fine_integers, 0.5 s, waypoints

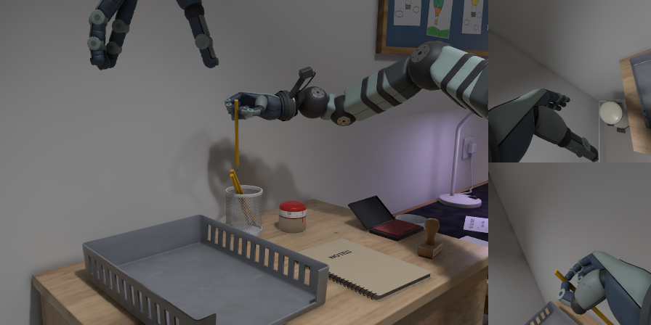R 534 -502 275, 45 86 -24, 89 -41 20, 0, tips 15 29 90, 16 44 92, 6 38 53, -8 36 48. L 561 -2 377, 0 0 -100, -100 0 0, 81, tips 13 10 103, 18 -89 104, 3 -89 105, -11 -90 102. Camera 445 464 372, 7 -98 -20, -100 -7 0
53441,-50224,27544,-16958,-12895,-15074,0,1461,2946,9031,1575,4441,9178,554,3772,5348,-823,3560,4799,56054,-174,37686,-22239,22187,39,8060,1259,1028,10332,1776,-8899,10427,337,-8948,10526,-1057,-9013,10209

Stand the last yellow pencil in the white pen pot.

53004,-51250,26744,-16842,-11155,-15811,29,1561,3344,8890,1664,3951,8889,554,3727,5389,-821,3563,4791,56099,-193,37665,-22240,22185,19,8060,1259,1028,10332,1776,-8899,10427,337,-8949,10526,-1057,-9013,10209
